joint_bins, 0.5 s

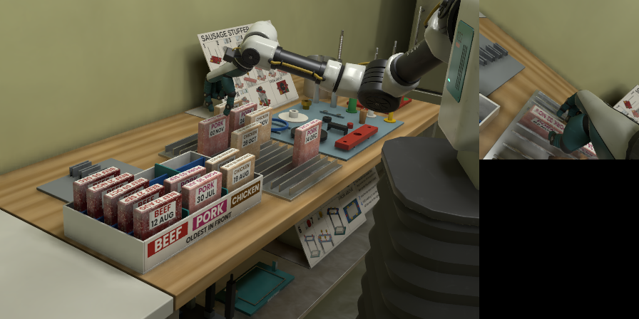R joints 18 48 82 31 -69 25, 492 -578 150, -1 1 -100, 87 -50 -1, 19, tips 15 23 124, 15 71 126, 6 43 74, -10 40 66, -21 39 60. Torso joints 448. Base. Camera 327 910 638, 6 -92 -39, -99 -9 6

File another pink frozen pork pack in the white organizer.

112 169 88 186 169 94 53 128 128 128 128 128 128 128 128 128 128 128 128 128 128 128 128 128 128 128
